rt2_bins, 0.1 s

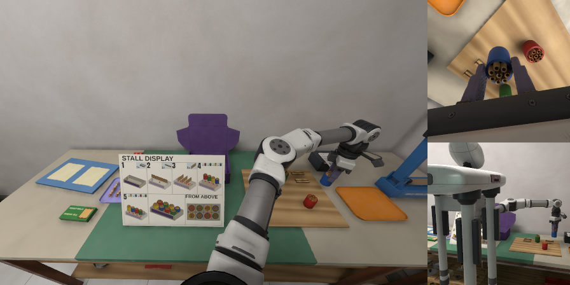R 675 -506 1006, 0 0 -100, -86 51 0, 38. Base. Camera 257 0 1482, 81 0 -58, 0 -100 0

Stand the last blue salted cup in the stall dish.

0 128 128 128 128 128 128 174 128 128 128
